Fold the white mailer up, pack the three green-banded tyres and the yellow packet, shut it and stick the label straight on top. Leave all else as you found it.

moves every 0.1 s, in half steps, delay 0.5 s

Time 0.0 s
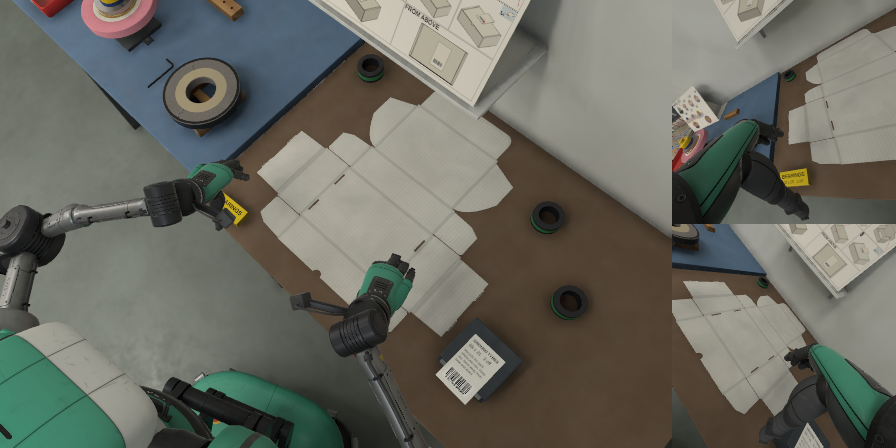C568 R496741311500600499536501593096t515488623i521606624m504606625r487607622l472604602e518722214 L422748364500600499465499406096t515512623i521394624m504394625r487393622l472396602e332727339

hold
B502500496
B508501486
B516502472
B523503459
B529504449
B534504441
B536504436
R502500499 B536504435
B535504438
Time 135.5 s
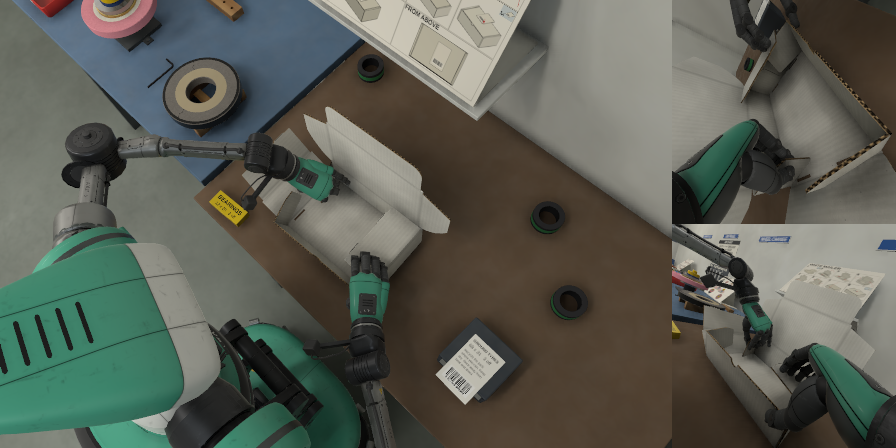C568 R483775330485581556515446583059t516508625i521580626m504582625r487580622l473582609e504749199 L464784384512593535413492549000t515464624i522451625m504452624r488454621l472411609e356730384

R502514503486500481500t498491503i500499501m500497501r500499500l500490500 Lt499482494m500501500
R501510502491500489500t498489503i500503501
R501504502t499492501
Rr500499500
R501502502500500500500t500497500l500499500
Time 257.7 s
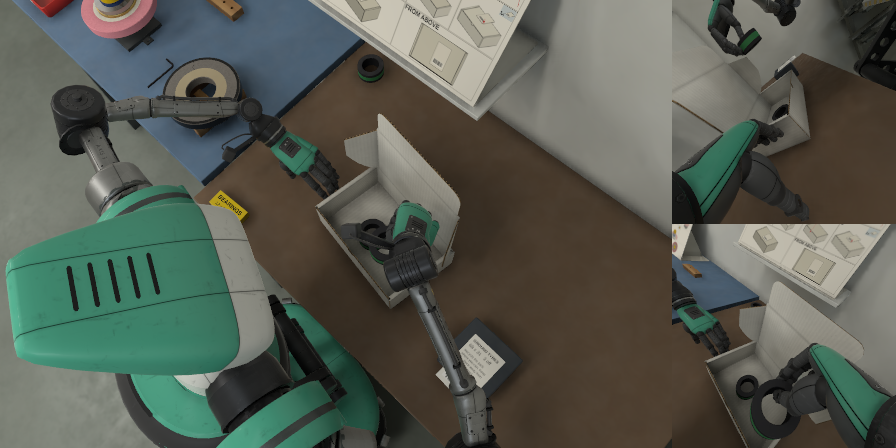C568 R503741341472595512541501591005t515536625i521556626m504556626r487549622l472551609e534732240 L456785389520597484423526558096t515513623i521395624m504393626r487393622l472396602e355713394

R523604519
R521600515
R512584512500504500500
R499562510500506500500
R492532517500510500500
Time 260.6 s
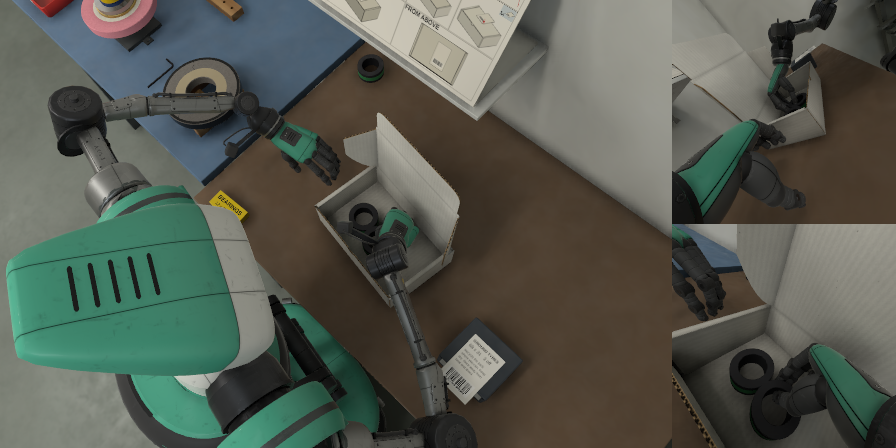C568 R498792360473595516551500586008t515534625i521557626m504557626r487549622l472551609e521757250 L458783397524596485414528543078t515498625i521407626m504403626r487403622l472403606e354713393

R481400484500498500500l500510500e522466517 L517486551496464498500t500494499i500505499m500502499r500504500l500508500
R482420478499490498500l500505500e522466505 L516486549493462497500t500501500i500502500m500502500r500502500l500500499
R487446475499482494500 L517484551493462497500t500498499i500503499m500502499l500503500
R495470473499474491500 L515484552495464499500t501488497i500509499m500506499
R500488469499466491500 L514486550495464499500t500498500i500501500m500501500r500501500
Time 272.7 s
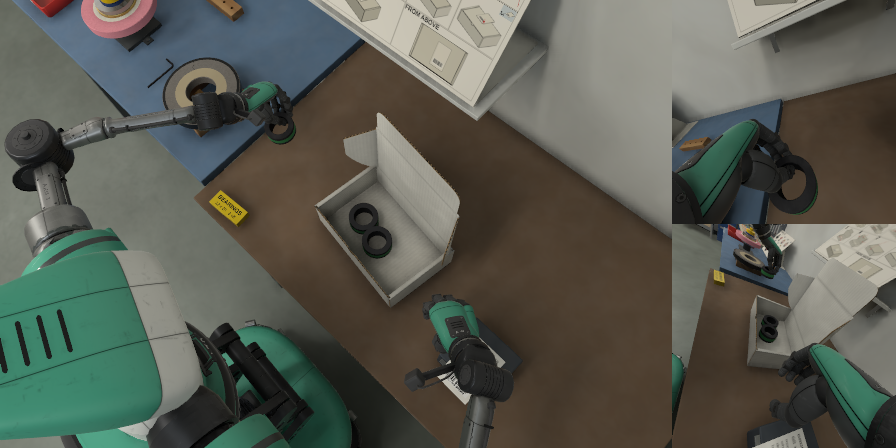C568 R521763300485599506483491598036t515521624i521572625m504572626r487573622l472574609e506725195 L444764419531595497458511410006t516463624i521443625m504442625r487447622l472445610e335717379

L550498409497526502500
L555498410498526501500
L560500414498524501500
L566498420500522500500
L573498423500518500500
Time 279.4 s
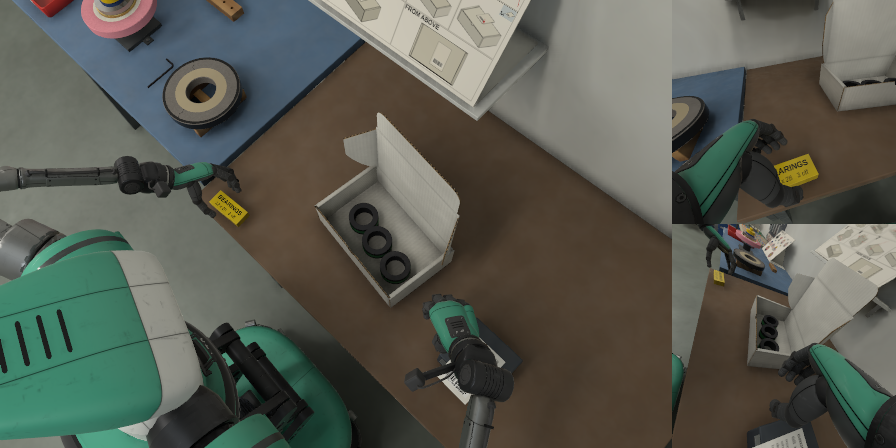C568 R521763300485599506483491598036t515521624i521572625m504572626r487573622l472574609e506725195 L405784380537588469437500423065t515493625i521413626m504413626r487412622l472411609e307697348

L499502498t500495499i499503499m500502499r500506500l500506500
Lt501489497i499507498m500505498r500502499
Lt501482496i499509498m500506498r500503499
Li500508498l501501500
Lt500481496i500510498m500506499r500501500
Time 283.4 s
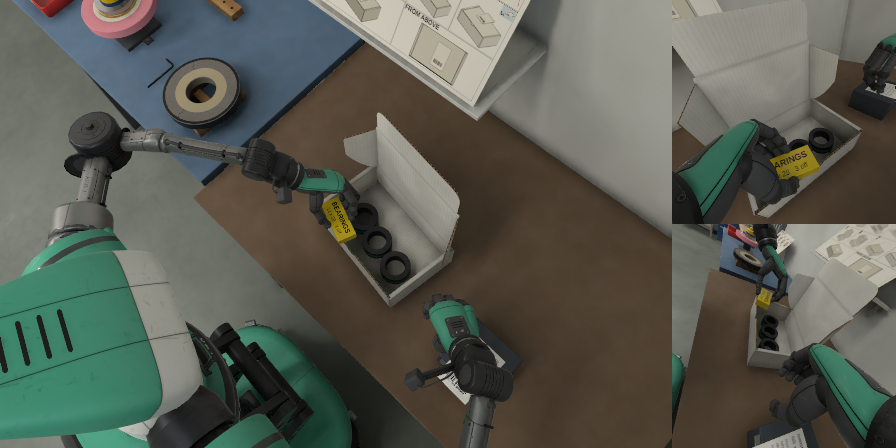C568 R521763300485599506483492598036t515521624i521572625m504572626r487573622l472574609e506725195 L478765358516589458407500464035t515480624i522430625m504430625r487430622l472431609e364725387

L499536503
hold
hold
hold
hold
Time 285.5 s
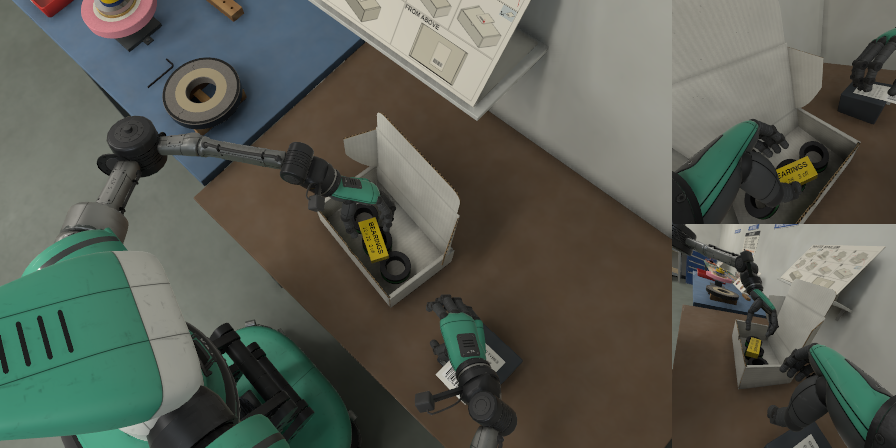C568 R521762301469589534502465594052t515513624i521580625m504580626r487581622l473583609e502720188 L490767355514589457403503475052t515487624i522421625m504419626r487419622l472418609e378728386

R525476545513506511500 L437472578493512469500
R525476548512506509500 L452474590489512470500
R525474548512508509500 L465476596486512469500
R525474548514508508500e513524537 L492478587488512472500
R525476548515508510500e512522539 L524482570489510478500
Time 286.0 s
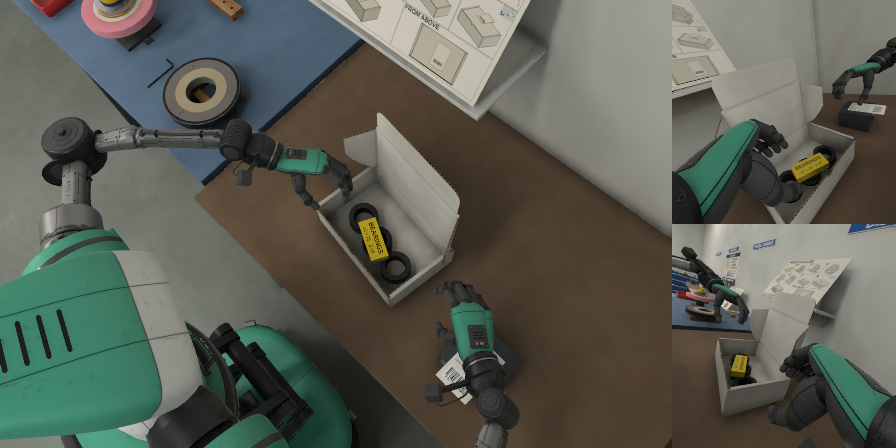C568 R525757309463580548512454588052t515513624i521580625m504580626r487581622l473583609e503725190 L470753367537583459407532481052t515487624i521420625m504419626r487419622l472417610e348724384

R525476545513508511500 L562486551491508485500e587562515
R525476545513508511500 L589490539494506490500
R526476547512508509500 L602492534495504491500
R524476544512508509500 L599488529496502493500
R512486528 L563494515498500497500
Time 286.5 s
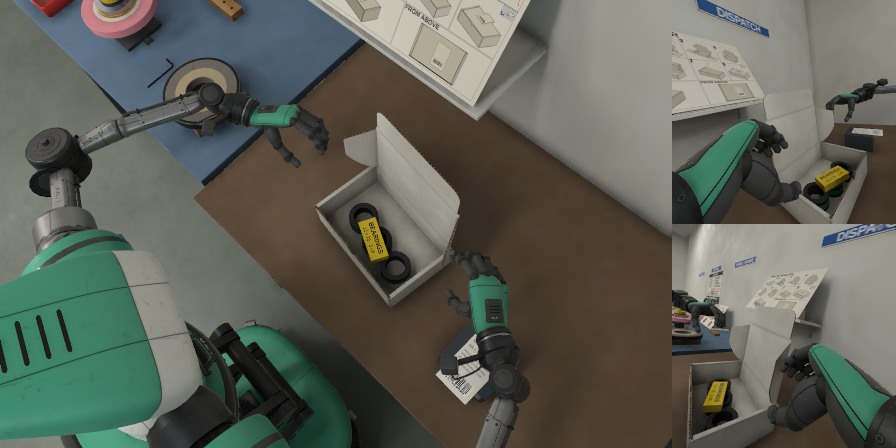C568 R531750322460570559522445580052t515513624i521580625m504580626r487581622l473583609e507734201 L462746389553567448417555487052t515487624i521420625m504419626r487419622l472417610e339726380

hold
hold
R498498497502500499500 L497498499
hold
hold
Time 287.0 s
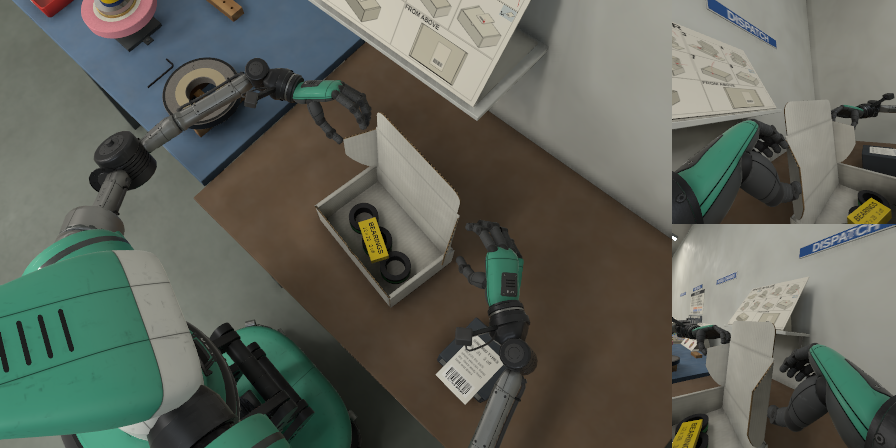C568 R538744335458559569533439572052t515513624i521580625m504580626r487581622l473583609e510740212 L485743399555559441422561488052t515487624i521420625m504419626r487419622l472417610e367738383

R496500512500502500500 L511500495
R490498522 L522498489499502498500
R489496528 L528496488
R489498528500502500500 L529498490t500499500
R488500526 L528498488
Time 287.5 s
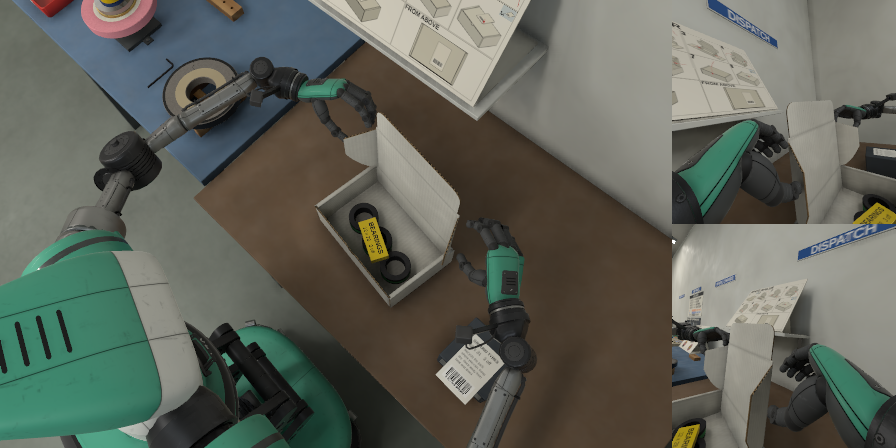C568 R538744335458559570533438572052t515513624i521580625m504580626r487581622l473583609e510741214 L486743399556559442422561487052t515487624i521420625m504419626r487419622l472417610e370738383

R485498525 L524498485t500499500
R483498527 L522500482i501498500
R481500523t502503501 L516504481501502502500
R476506510 L500510477i501497500e491500501
R472510496501500502500t504506501 L482514471e469504503
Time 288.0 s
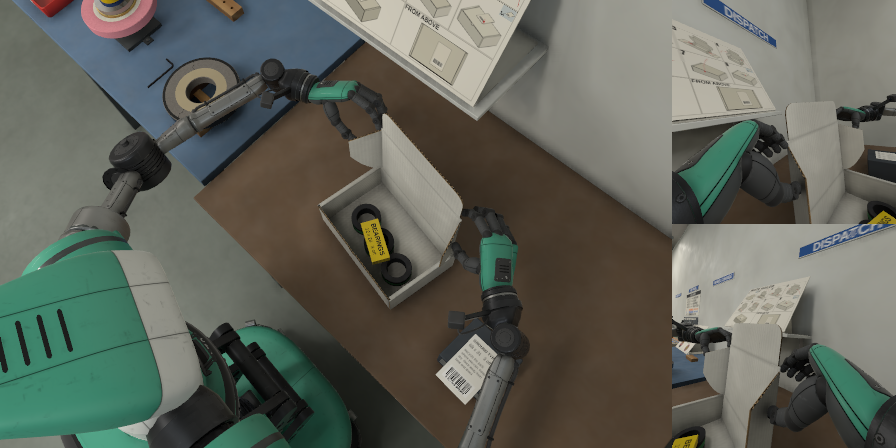C568 R535744342459559570534438571053t514513624i521580625m504580626r487581622l473583609e510741217 L492742397556558441422562488052t515487624i521421625m504419626r487419622l472417610e375739383

R469514484t502503500i500499500m500499500r500499500l500499500e495496473 L473520472i501500501e461508501
R467518480t501506500i500497500m500498500r500494500l500494500 L473526472
R470522481t500507499i500496499 L474530473i500505501
R472526482t500508499i500496499m500497499r500495500l500495500 L477536477t500497500i499504500m500501500
R473530483t499505499i500496499m500497499r500496500l500496500 L480542475t501491499i498508500m500503499
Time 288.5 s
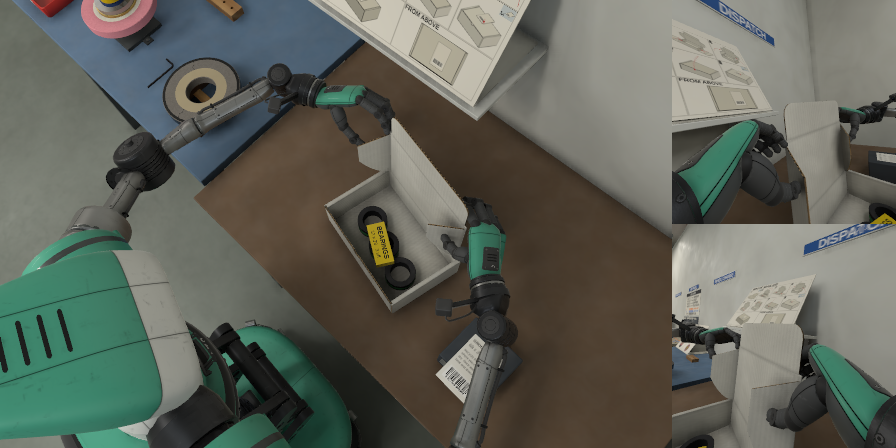C568 R530744346459559570534439571055t514510625i521580625m504580626r487581622l473583609e511741220 L494742394556558441422562488053t515486624i521418625m504419626r487419622l472417610e377739383

R476532484t499501500i500496500r500496500l500496500 L483544475500502504500t501490499i497511500
R480534486t499499500m500499500 L485548479r500503500l500503500
R481536488i500498500 L486550481t500498500i497513500l500504500
R481538488t500499500i500498500 L485536483i500507500r500499500l500499500e484518489
R479536489t500499500 L484532486t499500500i500506500
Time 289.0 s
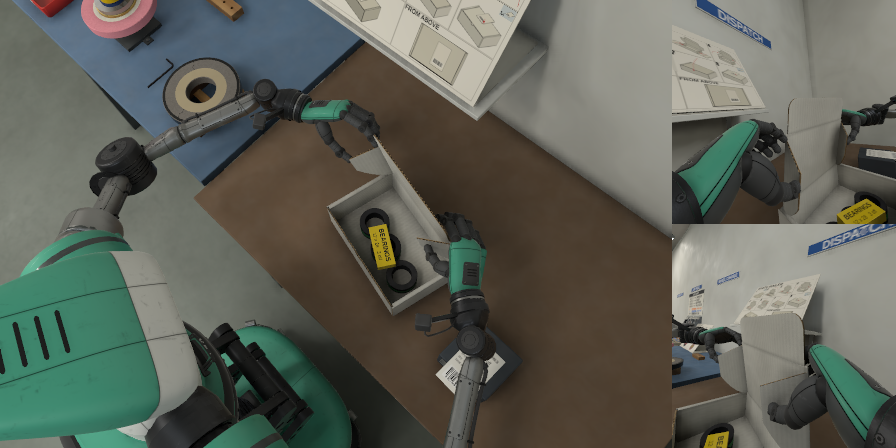C568 R522749341459558570534438571046t516517624i521578625m504577625r487575622l473577609e509742212 L486746388557557441423563487056t515485624i524407625m504420626r487419622l472417610e367741382

R485524495 L489520490t499509501i500502501m500498501r500498500l500498500
R495512499 Li501500500
Ri500496500
Lm500499500
L502498499
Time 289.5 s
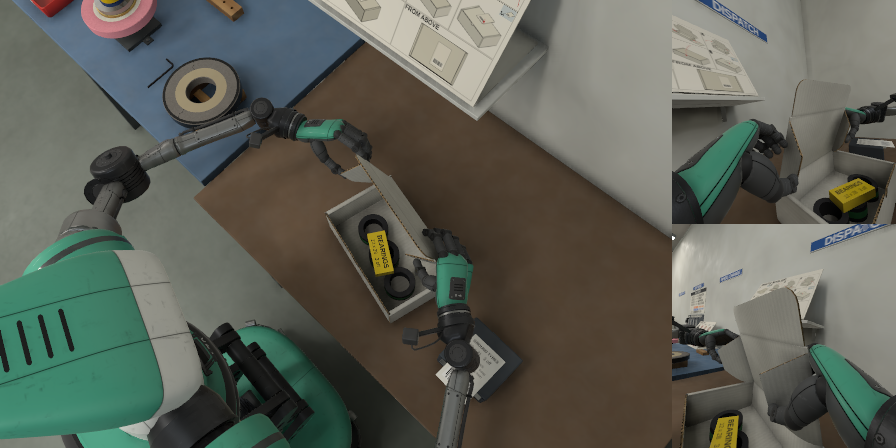C568 R517758337459558570535438571048t515515624i521580625m504576625r487571622l473573609e505745207 L482757384556558441422562488042t515477624i521419625m504422625r487421622l472418610e361746379

L509482506500506500500
L517462516500512500500
R498502501 L522452521500514500500
L524454520501512502500
L525464506
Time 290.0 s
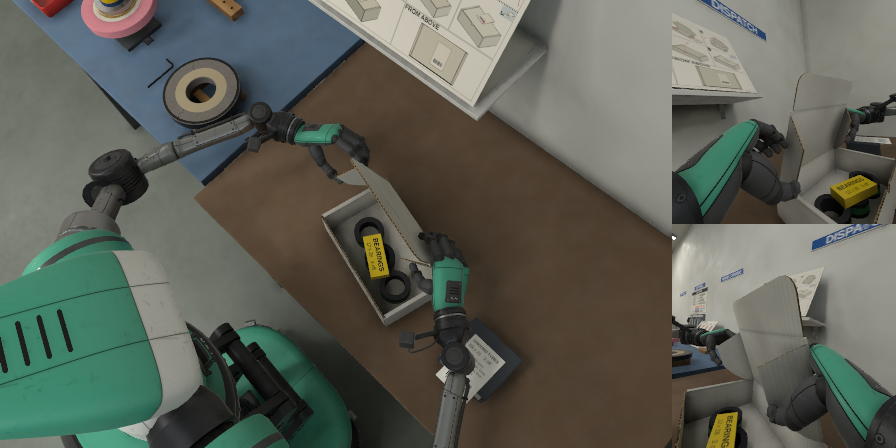C568 R516760336459558570534439571049t516514624i521580625m504576625r487571622l473573609e504747206 L481759383555558441422562488051t514486625i521420625m504420626r487419622l472418610e360747378

L524474490500502500500
L521488473
R499500498 L517496466
R502492492499502498500 L508502471
R504482484499506498500 L500502481
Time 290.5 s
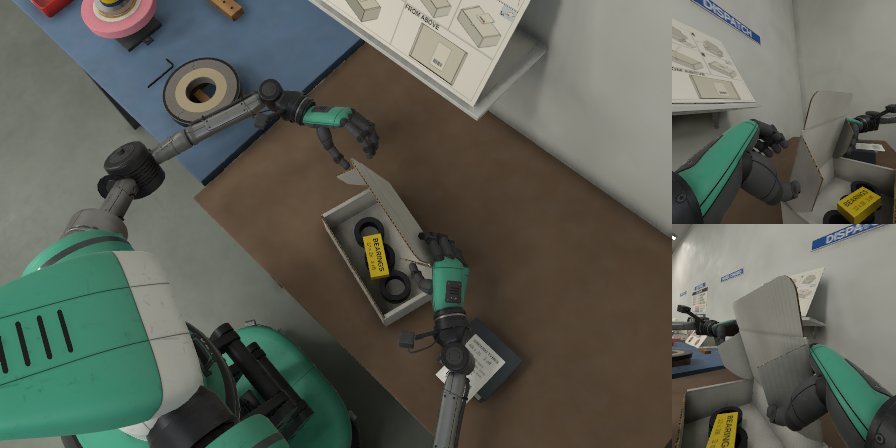C568 R516760336459558570534439571049t516514624i521580625m504576625r487571622l473573609e504747206 L486749387549559436421561496051t514486625i521420625m504420625r487419622l472418610e370744381

R505474478500508500500 L496502486t502500500
R506472475502508499500 L497502488
R506474475502506499500 L497502488t502501500
R507474477500506500500 L495504489
R507474477500506500500 L495504489t502501499i499501500
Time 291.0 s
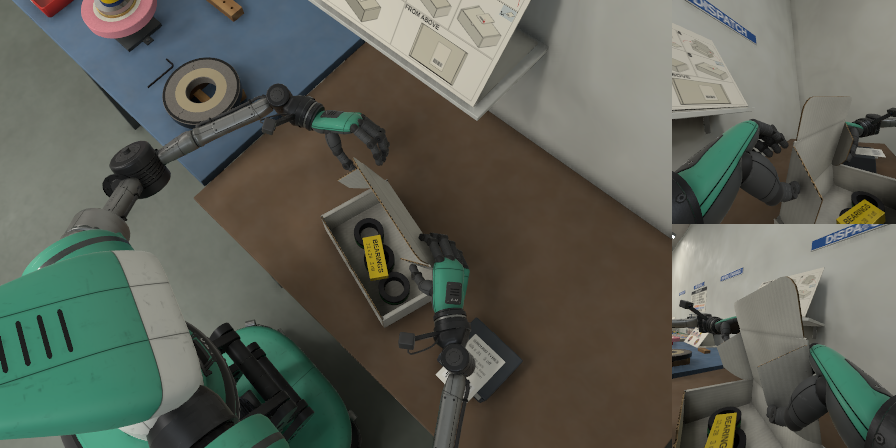C568 R516759335460559570535439571049t516513624i521579625m504576625r487571622l473573609e504746205 L491747380549559435421561496051t514486625i521420625m504420625r487419622l472418610e373744381

R506474480500506500500 L497502488e492496502
R502486487t500501500i500504500m500504500r500510500l500509500
R502494496 L500500496
Rl500508500
Lt500499501i501502500
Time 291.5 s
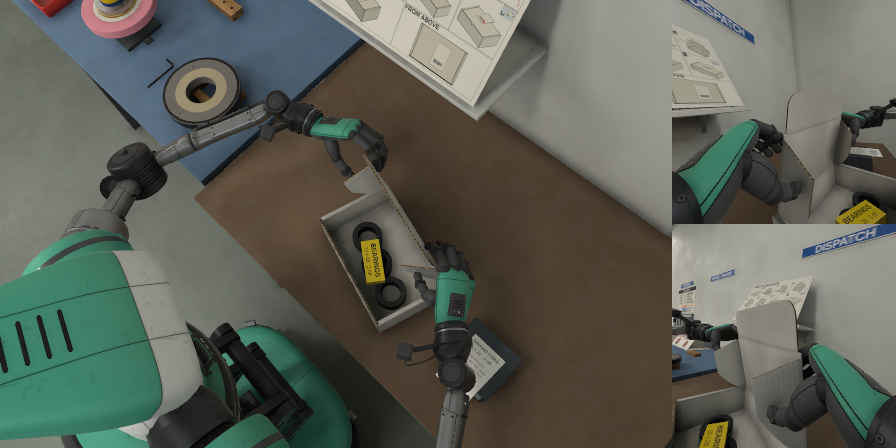C568 R518752329465559573540439568048t515513624i521577625m504576625r487571622l473573609e503739198 L490748378549559435421561496053t515487625i521419625m504420625r487419622l472418610e371745380

R499500498 L499500498
R496502486500502500500 L498506489502502499500
R494506475500504500500 L497512480502504499500
R490516476t501502500e479514480 L492518479t500499500
R486524485t501503500 L488524484
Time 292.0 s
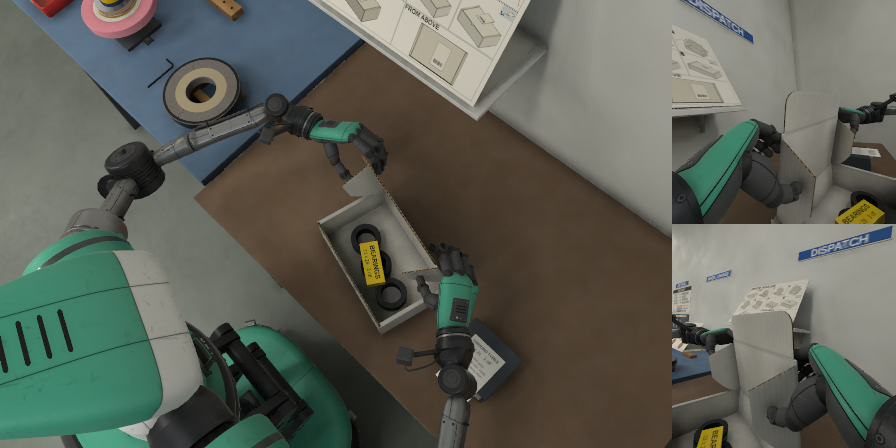C568 R519749327466559574541439568053t515512624i521580625m504580625r487581622l472583610e503736195 L490748376549559435421561496053t516488624i520419625m504420625r487419622l472418610e370744381

R483530492 L485528490t500499500
R484530493 L485530490
R484532493 L488532491i500503500
R486532492 L488532491
R487532494t500499500 L490532492i500504500
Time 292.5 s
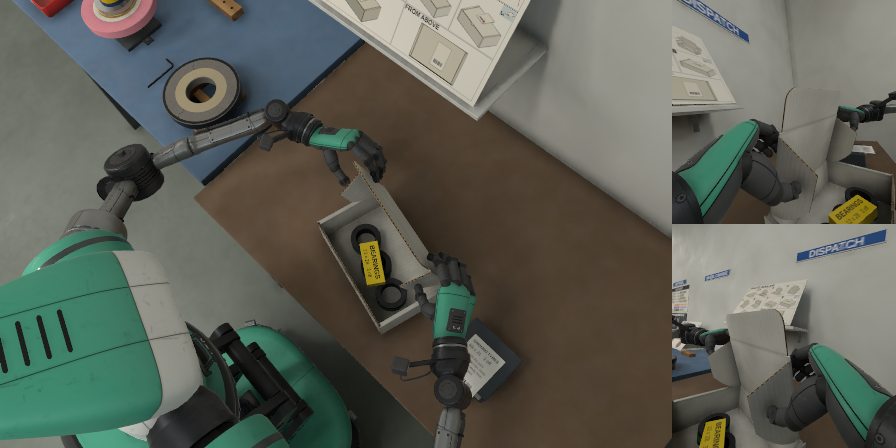C568 R518752322467559574542439567052t515513624i521580625m504580625r487581622l472583610e500736191 L488751373548559435421562498052t515487625i521419625m504420625r487419622l472418610e369745380

R491534496t500499500 L492532495
R493534497t499499501 L495534496
R495532499i500498500 L496532498t500501500
R497522499t500499501 L499520498
hold
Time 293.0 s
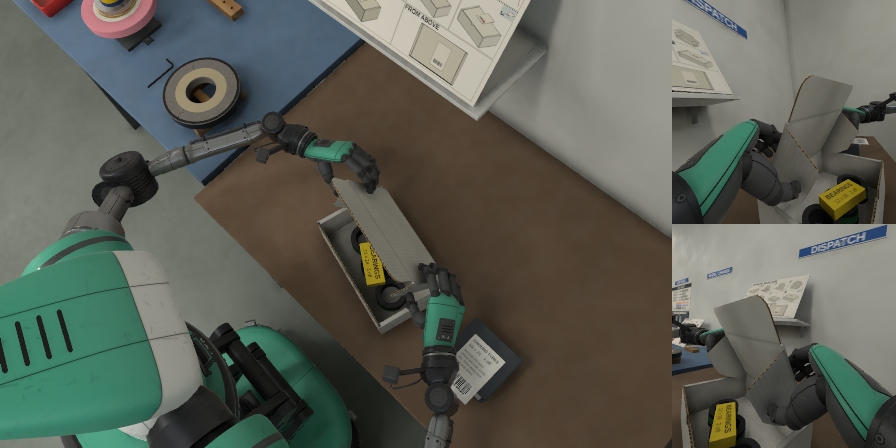C568 R514760320467558574542439567051t516515624i521581625m504580625r487581622l472583610e495742189 L485759371548559435421562498052t515486624i521419625m504420625r487419622l472418610e365749378

hold
Ri500497501m500500501 L500500500i499502500
R499502498t500500499 L498502501t500499500
R499510494495502499500t500501499 L493510504502498503500
R496518493490502499500i500496500 L489518509504498507500e487488506
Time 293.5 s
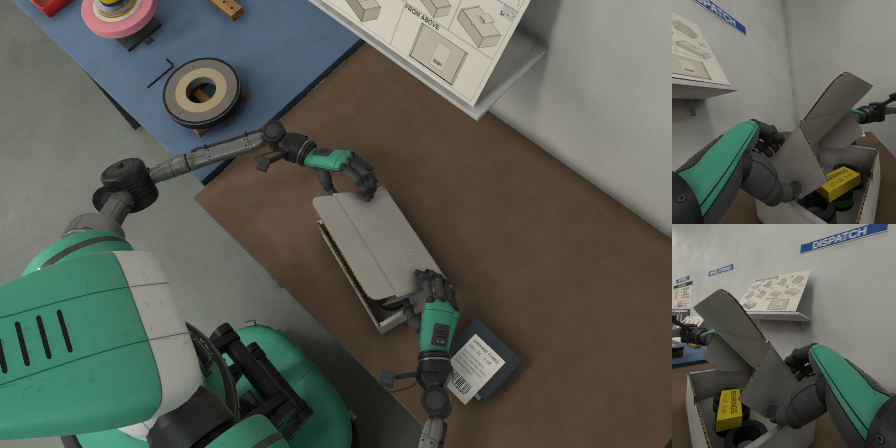C568 R512767320467558574542439567053t515513625i521582625m504580625r487581622l472583610e491749189 L484766370548559435421562498052t515487624i521420625m504420625r487419622l472418610e364752376

R495516499483502499500i500496499 L493514504509498511500
R492508507478500499500i499496499m500499499 L500506500512498516500i500501500
R497506507477500497500 L503502498513498518500
R497504507477500497500t501500500 L503502498512498516500i500499500
R498504504480500498500 L503502498511498514500
R500502500483500499500m500498500 L503502498510500513500i500499500
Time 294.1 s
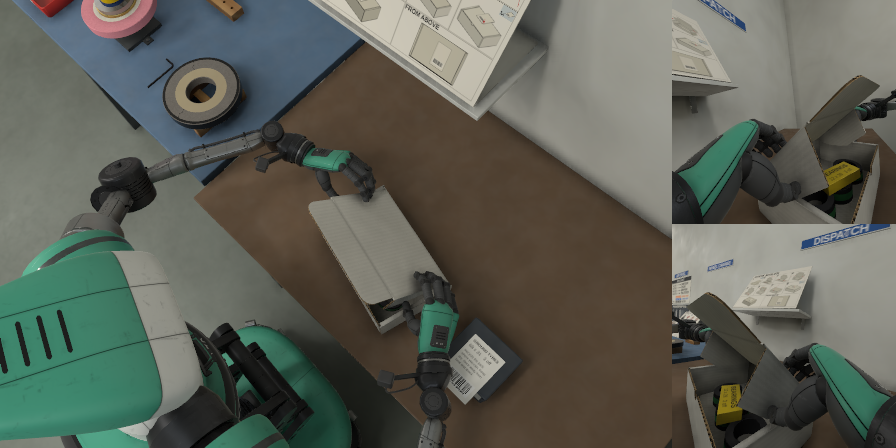C568 R512769319468561573542441568053t515513624i521582626m504581626r487581622l472583610e492746188 L482768371547561436420560498052t515487624i521420626m504420625r487419622l472418610e363751376

R497504499484500500500 L503502498509500511500t500501500
R499506503483502499500i500498500e511482510 L502502496510498513500
R499508505476502498500t501501500m500497500 L504502495516498518500i500499500
R501508509467500496500i500499500 L506504494522500524500
R499510510463500492500m500496501 L508506493526502527500
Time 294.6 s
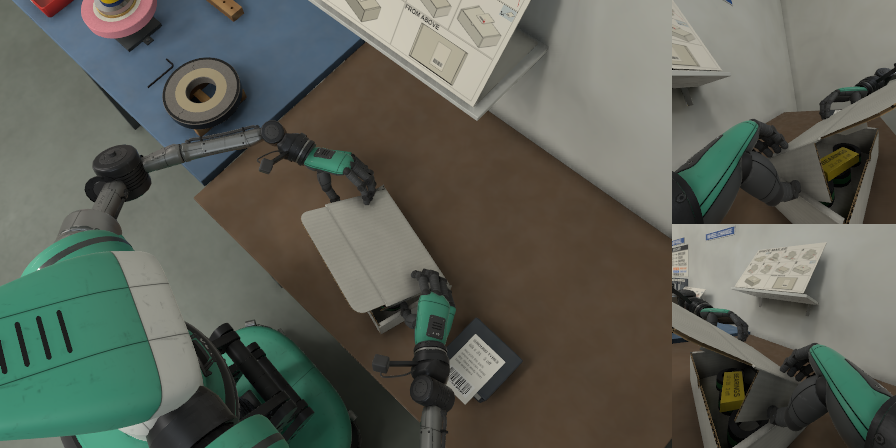C568 R511771320471574560542453578053t515513624i521579625m504581625r487581622l472583610e503727191 L483770371538574444412547502050t515486624i521421625m504420625r487419622l472418610e363744380

R497510511462498491500i500502500 L508506493527502526500
R496510509462496491500t500501500 L506506494527504526500e533462513
R496512509462494491500m499498501 L506508494527506526500m499501500
R495516510462494491500 L508510493529506525500
R496520512463494492500t501503500 L506514494527504526500
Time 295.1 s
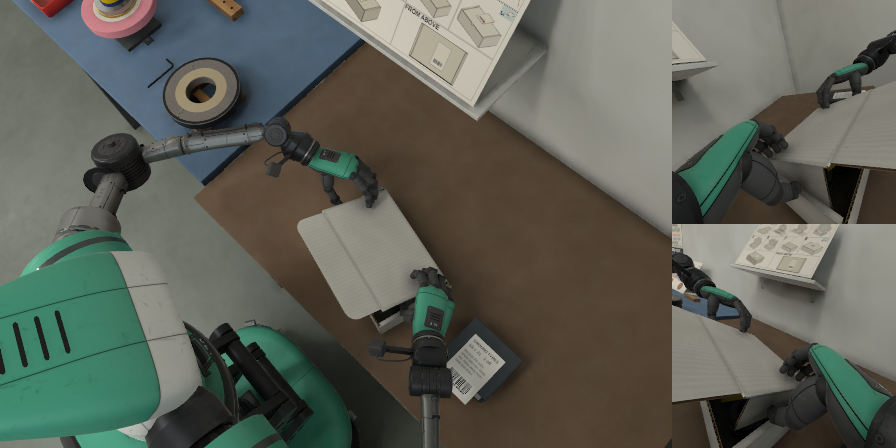C568 R511771320473585546541467585052t515513624i521578625m504582625r487581622l472583610e506723195 L483771370526585454406532507052t515487624i521420625m504419625r487419622l472418610e366738383

R504522521473494498500 L506516506519500519500
R515522533483492503500t503506500m498501503 L506518522506494510500m499499502
R522524540490490503500t504509500i500503501 L508520533499490505500
R526524547492488502500t505512500i500506502m498507504 L509520539498490504500m499499502
R526522550492488502500t505515500i500506501m499509504 L508518537499490505500
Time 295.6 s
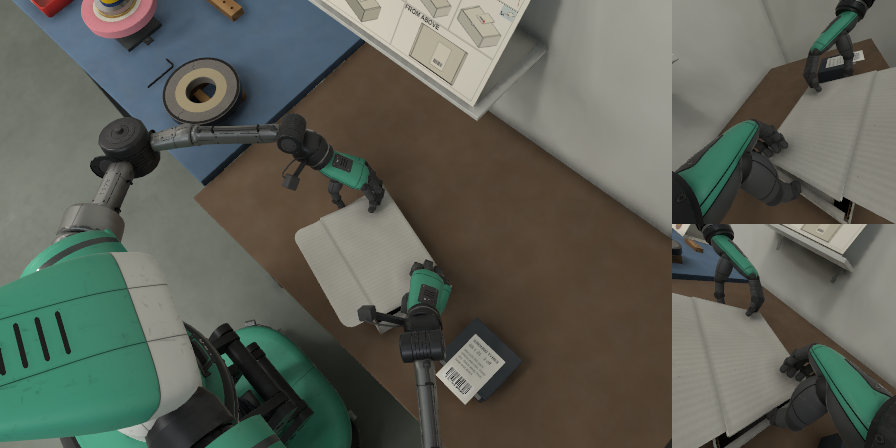C568 R511772321483597516536491593054t514511624i521580625m505579624r487581622l472583610e512726206 L484771369504597478402508516051t515487624i521420625m504420624r487419622l472418610e375728386

R524522547493490504500t505516500i500505501m499509504 L508518533499490505500m500497503
R524522544495490503500t505517499i500505500m499510503e505504551 L509516530499490503500m500496503
R524522544494490501500t506518499m499511504 L509518530499490503500m500494503
R525520548494490501500t506519499i500499500m499512504 L510518532498490504500m499493503
R522520548495492503500t506520499i500497500m498512504 L510518532498490504500m499492503
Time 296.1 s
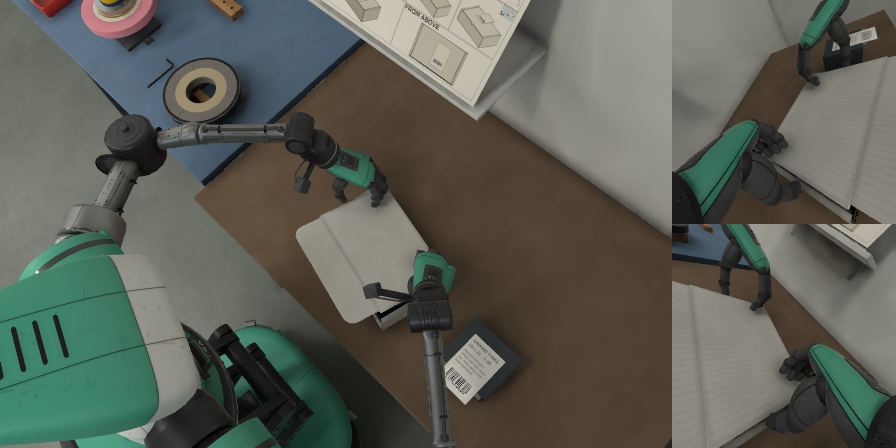C568 R515772328485599506528499596056t512506624i521578625m504575624r487581622l472583610e515728218 L485771374499599485401500511051t515487624i521419625m504422624r487419622l472418610e379726386

R515522533t506521499m498513504 L507518524m499491503
R506522517495498503500t507521498m498514504 L505518511498498504500m499490503
Rt507521498 Lm499489503
Ri499498499 L503518501498500504500m500489503
Rt507521497i499497499m498511503 Lm500488503
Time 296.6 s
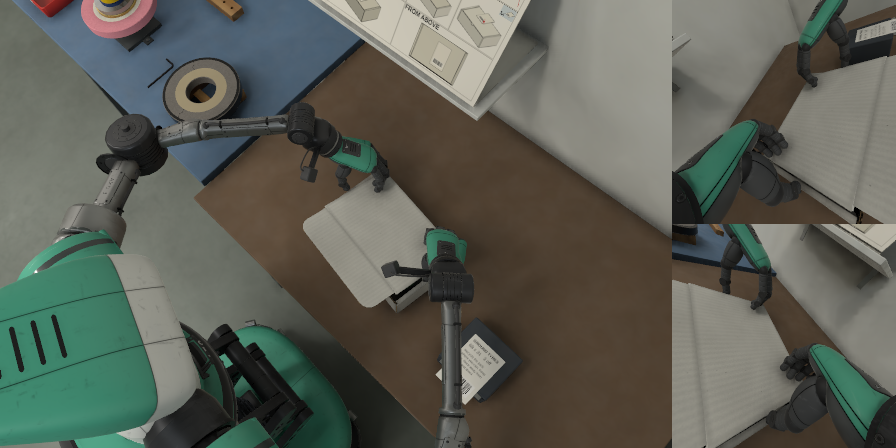C568 R521772338485599503518500598057t513507624i521583626m505576624r487581622l472583610e516729230 L487771381500599485400500501050t515487624i521420625m504424625r487419622l472418610e380726386

R499520510495502503500m498511504 Lm500487502
R502514503499504505500t507521497 L501510502495502499500
R505508497501506506500 L498502501492504495500m500488502
R508502493505508509500t507518497i501501501 L495496503487504489500
R508498490509508511500t506514497m498502501 L493494504483500484500m501499501
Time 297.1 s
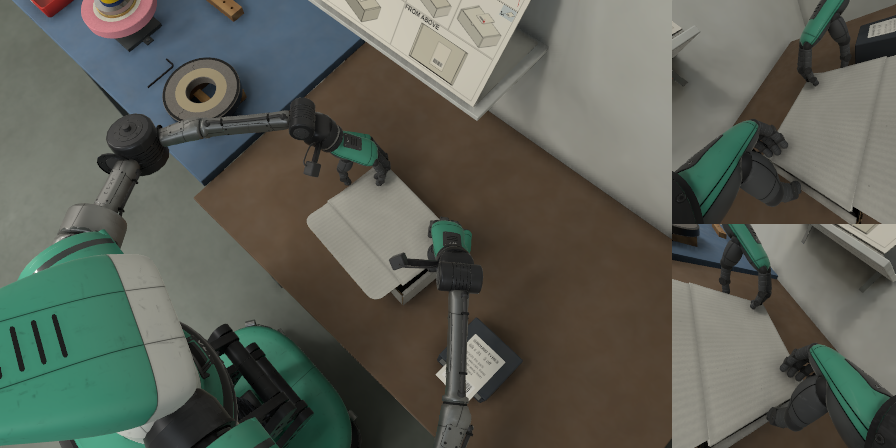C568 R523772341485599503515499599055t514511625i521581625m504580625r487581622l472583610e516729234 L488771384500599486400500498050t515487624i521420625m504423625r487419622l472418610e381726386

R505498490517506513500t503507499m499495500 L493494504480498479500m500506499
R501498490525504515500t501502500m500493499 L493496504479498477500m500509499
R502498492529504517500t500497501m501492498 L491498505478498476500m500508498
R504500491530504519500t499493501m501493497 L491500505478498476500
R504500491530504519500t498490501m501495498 L492502507479496477500
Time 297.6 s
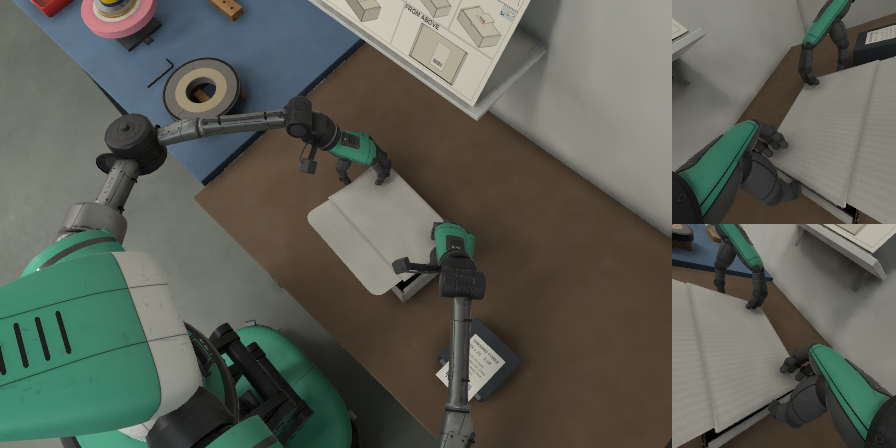C568 R525772340483598508519495598047t518524623i521579625m503593628r487581622l472583610e516730230 L487771384504598481400504499057t515487624i521420625m504410627r487419622l472418610e378727386

R505502490528504516500t496489502 L494502506479496477500e475522494
R503502493520502509500t496491501m501498500 L495500503486498485500e484514496
Rm501498500
R500500500t499497500 L500500500
hold
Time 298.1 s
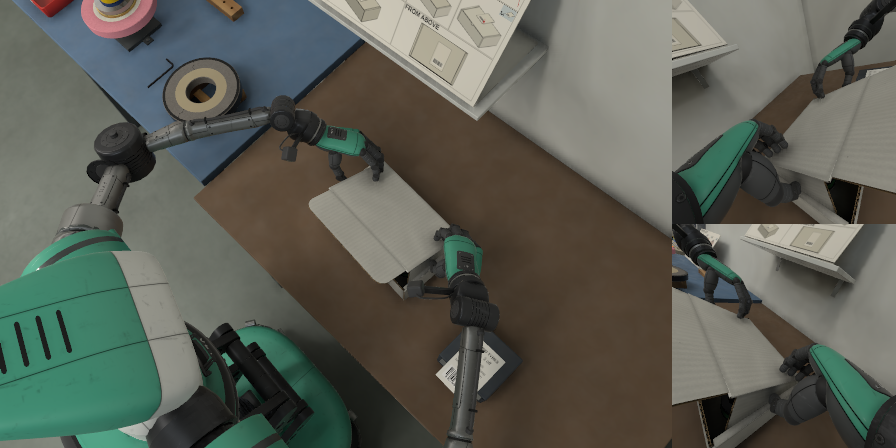C568 R526771338469589533526475593042t519525623i521580626m503583626r487581622l472583610e513735218 L486769385527589463404526494052t515487624i521420625m504419625r487419622l472418610e368735384

hold
hold
hold
R497500499 L499500498
Rm499499500
